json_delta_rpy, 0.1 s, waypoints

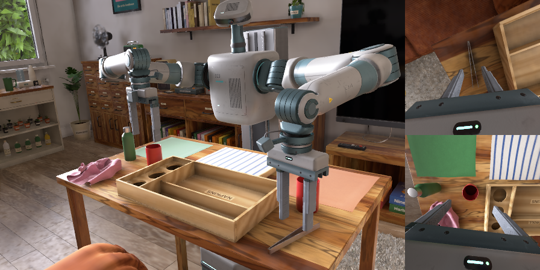R 558 -21 140, 1 0 -100, 0 100 0, 128. L 560 593 51, 0 1 -100, -8 -100 -1, 55. Base. Camera 1151 982 460, -62 -73 -28, -75 66 -6

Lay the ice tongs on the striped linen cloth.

{"right": {"position": {"x": -0.4, "y": -0.1, "z": 0.3}}, "left": {"position": {"x": -0.2, "y": 0.0, "z": -5.5}}}
